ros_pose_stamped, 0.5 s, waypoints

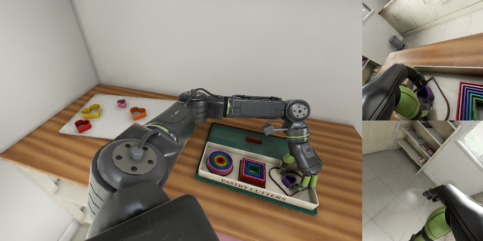R 329 -483 270, 1 0 -100, 87 -49 1, 96, tips 15 -12 123, 21 106 124, 4 106 125, -13 107 122, -28 104 102. L 492 186 35, -3 -1 -100, 6 100 -1, 37, tips 14 -21 124, 24 -73 125, 6 -73 125, -10 -41 60, -22 -40 55. Base. Head 65 41. Camera 57 75 528, 32 69 -65, 91 -42 0
right_pose: {position: {x: 0.3294, y: -0.4834, z: 0.2703}, orientation: {x: 0.862, y: 0.507, z: 0.003, w: 0.002}}
right_gripper: {position: 0.0960}
right_thumb: {thumb_x: 0.0150, thumb_y: -0.0120, thumb_z: 0.1231}
right_index: {index_x: 0.0211, index_y: 0.1056, index_z: 0.1242}
right_middle: {middle_x: 0.0040, middle_y: 0.1063, middle_z: 0.1253}
right_ring: {ring_x: -0.0125, ring_y: 0.1067, ring_z: 0.1216}
right_little: {little_x: -0.0281, little_y: 0.1044, little_z: 0.1022}
left_pose: {position: {x: 0.4922, y: 0.1858, z: 0.0349}, orientation: {x: -0.031, y: -0.999, z: 0.004, w: 0.015}}
left_gripper: {position: 0.0369}
left_thumb: {thumb_x: 0.0145, thumb_y: -0.0211, thumb_z: 0.1244}
left_index: {index_x: 0.0237, index_y: -0.0732, index_z: 0.1255}
left_middle: {middle_x: 0.0060, middle_y: -0.0727, middle_z: 0.1252}
left_ring: {ring_x: -0.0097, ring_y: -0.0407, ring_z: 0.0604}
left_little: {little_x: -0.0217, little_y: -0.0402, little_z: 0.0548}
base: {forward: 0.0000, left: 0.0000, turn_left: 0.000}
head: {pan: 1.133, tilt: 0.712}

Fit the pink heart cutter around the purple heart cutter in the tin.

right_pose: {position: {x: 0.3294, y: -0.4834, z: 0.2703}, orientation: {x: 0.862, y: 0.507, z: 0.004, w: 0.003}}
left_pose: {position: {x: 0.4904, y: 0.1902, z: 0.0866}, orientation: {x: -0.018, y: -1.000, z: -0.001, w: 0.003}}
left_gripper: {position: 0.0519}
left_thumb: {thumb_x: 0.0151, thumb_y: -0.0126, thumb_z: 0.1243}
left_index: {index_x: 0.0237, index_y: -0.0812, index_z: 0.1255}
left_middle: {middle_x: 0.0060, middle_y: -0.0808, middle_z: 0.1252}
left_ring: {ring_x: -0.0097, ring_y: -0.0405, ring_z: 0.0661}
left_little: {little_x: -0.0208, little_y: -0.0398, little_z: 0.0592}
head: {pan: 1.132, tilt: 0.712}
